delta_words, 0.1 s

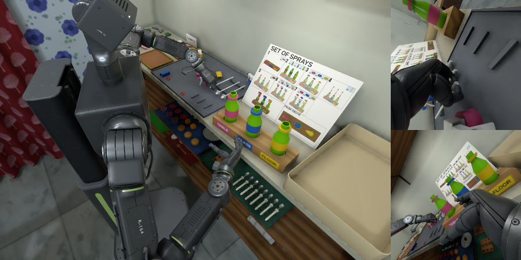R 80 632 561, -34 0 94, 94 0 34, 81, tips 13 -10 103, 18 89 104, 3 90 105, -11 90 102, -24 88 86. L 59 719 1025, 30 93 22, -59 0 81, 2, tips 15 -27 90, 15 -47 92, 5 -36 57, -8 -33 52, -18 -33 47. Base. Camera 1569, -3 71 70, 100 4 0

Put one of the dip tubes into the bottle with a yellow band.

R right 0t500500500i500500500 L right 1 up 18 tipaway 0 close 2t501495498i501504498m500500499r500500499l500500499 B500500500
